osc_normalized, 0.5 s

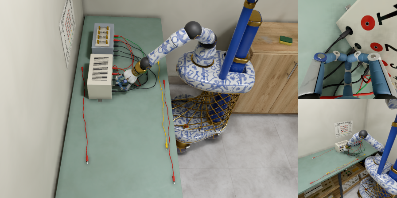R 594 274 41, 62 5 -78, 45 -84 31, 1, tips 0 -9 133, 6 3 130, -7 7 134. Base. Camera 438 1528 1397, -2 -65 -76, -100 -6 7

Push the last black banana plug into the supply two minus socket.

[0.029, 0.005, -0.005, 0.000, 0.000, 0.000, 1.00, 0.000, 0.000, 0.000, 0.000, 0.000, 0.000, 0.000, 0.000, 0.000, 0.000, 0.000, 0.000]
